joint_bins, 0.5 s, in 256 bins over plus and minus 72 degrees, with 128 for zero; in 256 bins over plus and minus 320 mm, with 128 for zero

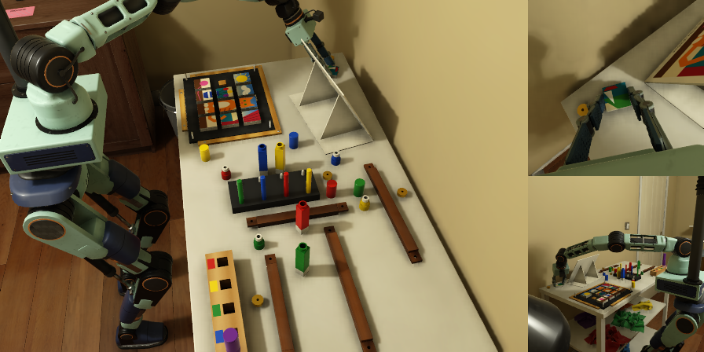R joints -43 82 -44 39 16 46 57, 772 279 830, 52 -24 -82, -41 -91 0, 49. Torso joints 356. Base. Camera 383 -996 1730, 9 68 -73, 98 -17 -4

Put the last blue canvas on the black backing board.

124 116 132 146 127 118 115 76 128 128 128 128
